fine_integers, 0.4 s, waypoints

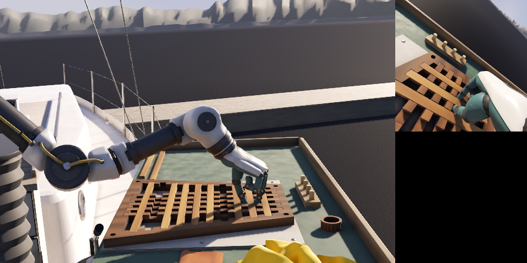R 583 -477 32, 2 3 -100, 84 -54 0, 5, tips 15 32 125, 16 60 126, 7 45 63, -10 43 56, -21 41 52. Base. Camera -74 -1391 448, 48 85 -21, 86 -50 -5
58321,-47721,3174,-27444,-14951,-462,514,1541,3213,12516,1588,5963,12637,652,4491,6346,-992,4275,5635,-2145,4127,5165,0,0,0

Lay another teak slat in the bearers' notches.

58340,-47762,3238,-27437,-14947,-449,1395,1540,2626,12419,1502,6626,12545,652,4391,6846,-992,4075,6035,-2145,4027,5565,-20,17,-1
